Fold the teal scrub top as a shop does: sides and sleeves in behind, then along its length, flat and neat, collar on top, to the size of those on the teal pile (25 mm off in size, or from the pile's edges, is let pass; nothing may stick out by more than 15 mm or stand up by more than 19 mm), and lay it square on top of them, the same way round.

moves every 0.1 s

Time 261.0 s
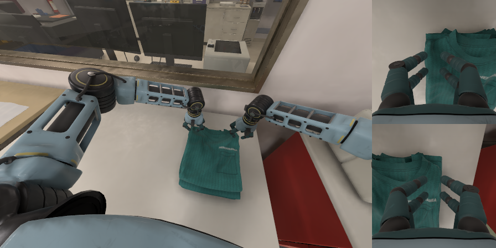C550 R567627342504598520598500480023t519480631i519520631m481520631r481480631e604550269 L510627354504598520598500480024t519520632i519480631m481480631r481520631e439547318 E515550

R509503520509500498500t500499500m500501500r500499500 L494503523509500498500r500501500
R508503518508500498500i500501500 L495503520508500499500
R506502513507500499500 L496502515507500499500t500501500
R504501507
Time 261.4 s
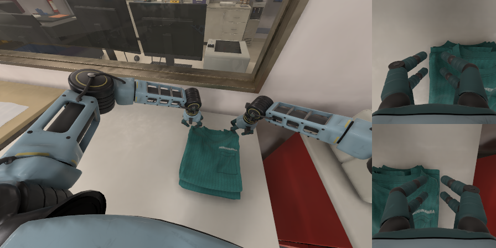C550 R570628349506596529598500480025t519479631i519521631m481521631r481479631e604551270 L508628361505596529598500480025t519521631i519479631m481480631r481521631e439548318 E515550

hold
hold
hold
hold
R500505498 L499505499
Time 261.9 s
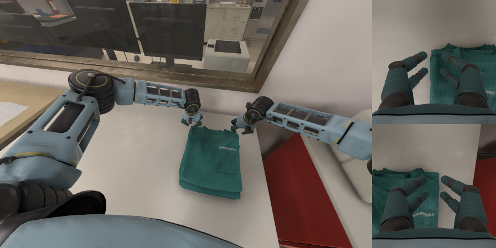C550 R570628349506595530598500480025t519479631i519521631m481521631r481479631e604552270 L508628362506595531598500480026t519521631i519479631m481480631r481521631e438548318 E515550

R500510498 L499511499
R501517497 L499519499
R501521497 L500523499
R501521497 L500522499
